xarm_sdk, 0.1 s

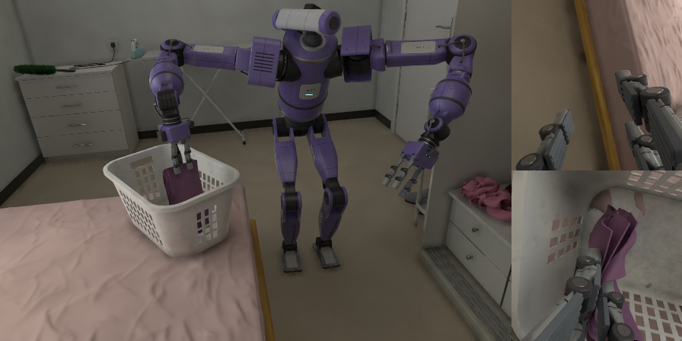R 363 -543 785, 9 6 -99, -81 -58 -10, 5. L 552 203 711, 36 -66 -66, -1 -71 70, 50. Camera 1687 -349 1375, -90 5 -43, 9 99 -7
right.set_servo_cartesian([363.4, -543.2, 785.1, -174.1, -0.3, -54.6])
right.set_gripper_position(31)
left.set_servo_cartesian([551.6, 202.9, 711.0, 133.4, -15.0, 14.7])
left.set_gripper_position(333)

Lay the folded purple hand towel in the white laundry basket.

right.set_servo_cartesian([365.3, -540.6, 778.1, -175.0, -0.6, -54.6])
right.set_gripper_position(0)
